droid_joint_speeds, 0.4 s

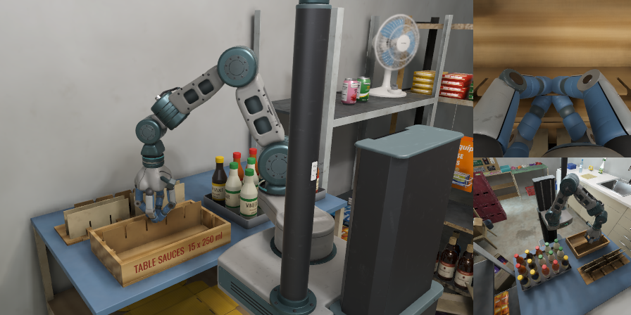R joints 22 -67 17 116 1 46 -1, 464 179 88, 1 0 -100, 70 71 1, 2, tips 0 -10 156, 10 0 156, 0 11 156, -11 0 156. Torso joints 590. Base. Camera -469 641 613, 73 -60 -32, -63 -78 1

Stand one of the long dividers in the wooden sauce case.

[0.00, 0.00, 0.02, 0.00, 0.00, -0.02, 0.00, 0.94, 0.000, -0.068, 0.038, 0.101, 0.000, 0.076, 0.003, 0.102, 0.076, -0.102, 0.000, 0.076, 0.000, 0.000, 0.000, 0.000]
